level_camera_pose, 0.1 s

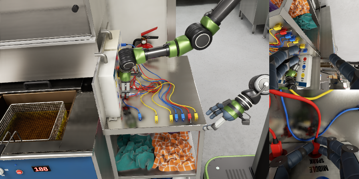R -126 828 1066, -12 98 -18, 16 -16 -97, 5, tips 0 -8 143, 12 14 146, -12 14 147. L 227 737 742, -62 73 30, -44 0 -90, 60, tips 0 39 145, 12 -38 147, -12 -38 147. Base. Camera 878, -5 60 80, 100 9 0
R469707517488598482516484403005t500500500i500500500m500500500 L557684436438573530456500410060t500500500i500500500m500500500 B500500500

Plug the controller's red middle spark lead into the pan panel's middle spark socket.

R468708516488598481516484403000t500523487i500478490m500476489 L557684435438573530456500410060t500501500m500499500
